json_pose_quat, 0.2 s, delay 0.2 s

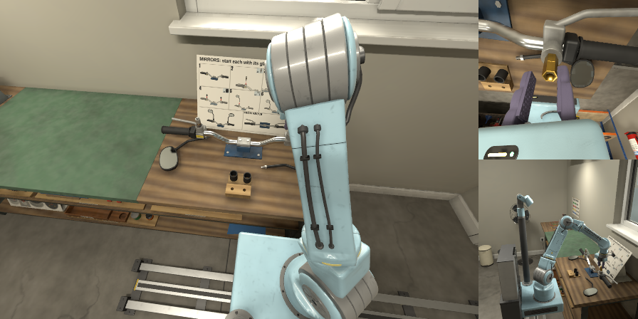R 531 51 166, 1 1 -100, 35 -94 -1, 30. Base. Camera 12 193 647, 58 7 -81, 12 -99 0
{"arm": {"position": [0.531, 0.051, 0.166], "rotation": [0.004, -0.984, -0.180, -0.005], "gripper": 0.030}, "base": [0.000, 0.000, 0.000]}

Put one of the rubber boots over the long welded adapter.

{"arm": {"position": [0.514, 0.078, 0.192], "rotation": [0.004, -0.954, -0.298, -0.005], "gripper": 0.039}}
